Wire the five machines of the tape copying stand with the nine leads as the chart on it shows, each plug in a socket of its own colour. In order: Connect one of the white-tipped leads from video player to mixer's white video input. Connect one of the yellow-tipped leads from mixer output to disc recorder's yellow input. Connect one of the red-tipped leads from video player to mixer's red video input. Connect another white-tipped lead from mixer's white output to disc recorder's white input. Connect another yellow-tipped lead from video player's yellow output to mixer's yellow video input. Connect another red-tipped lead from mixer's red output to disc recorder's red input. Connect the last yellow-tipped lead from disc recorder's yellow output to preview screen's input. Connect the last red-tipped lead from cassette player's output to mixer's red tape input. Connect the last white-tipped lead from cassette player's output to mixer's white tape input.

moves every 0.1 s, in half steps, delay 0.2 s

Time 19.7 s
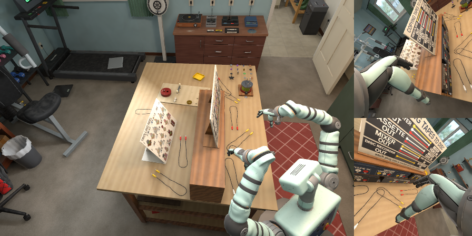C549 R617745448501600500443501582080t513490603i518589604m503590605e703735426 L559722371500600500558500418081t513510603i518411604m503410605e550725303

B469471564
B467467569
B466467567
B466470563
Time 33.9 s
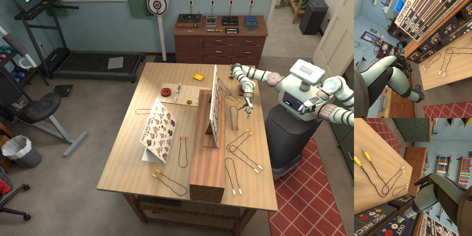C549 R609796511440571464551500414061t513489603i513589604m505537563e619774617 L668730445503598483598500520024t513486591i514437592m505463563e746727420

L490560498486530500500t499501500i500502499m500500499
L492560497486532503500t500497497i502510496m500500498
L492558497486532503500t500501500i500502500m501500500
L492558497486530503500t501498500i500499501m500500501
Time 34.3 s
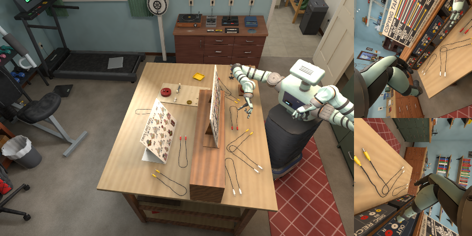C549 R609796511440571464551500414061t513489603i513589604m505537563e619774617 L664744444499596471600500496012t514478591i514443591m505463562e746734415

L490560498487530504500t501494498i501505499m500500499
L490560498487532504500t501499500i500499501m500500501
L492558497486532506500t500501501
L492558497487530507500m500500501
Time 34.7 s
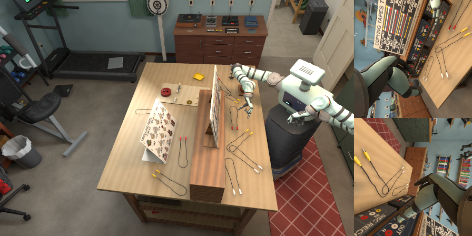C549 R609796511440571464551500414061t513489603i513589604m505537563e619774617 L661756444489592462596500472008t514476590i515447591m505463562e748742411

L492560497487530507500
L492560497489532508500
L493560496489532508500
L493560496489530511500
